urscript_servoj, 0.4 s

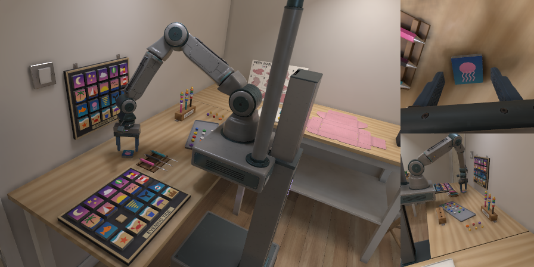R joints -3 54 31 105 -48 34 -58, 508 217 840, 0 0 -100, 85 53 0, 70. Torso joints 591. Base. Camera -259 1006 1536, 40 -78 -48, -86 -50 9
servoj([-0.0443, 0.9458, 0.5368, 1.8372, -0.8334, 0.5993, -1.0174])
rq_move(92)
set_torso([0.591])
set_base([0.000, 0.000, 0.0000])

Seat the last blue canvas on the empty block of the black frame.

servoj([-0.0545, 0.9622, 0.5229, 1.8309, -0.8459, 0.5855, -1.0099])
set_base([0.000, 0.000, -0.0001])
